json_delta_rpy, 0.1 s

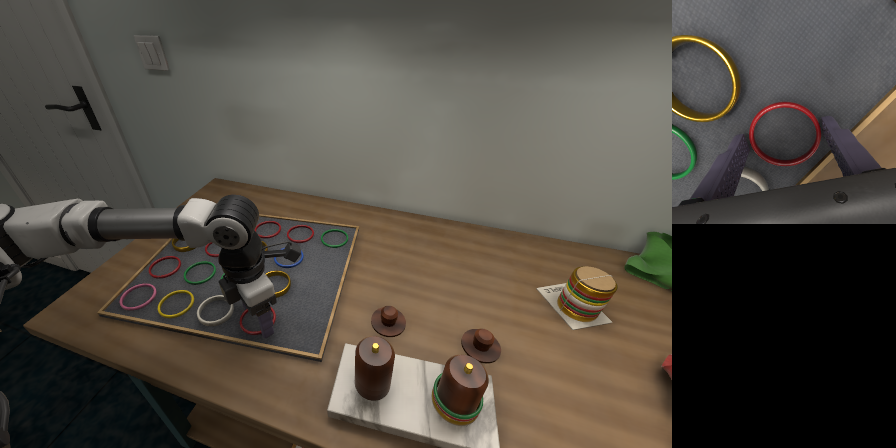R 605 -46 21, 0 1 -100, -55 -83 -1, 74. Base. Camera 285 -335 538, 75 29 -60, 34 -94 -2

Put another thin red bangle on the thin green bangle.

{"arm": {"grip": 0.55}}
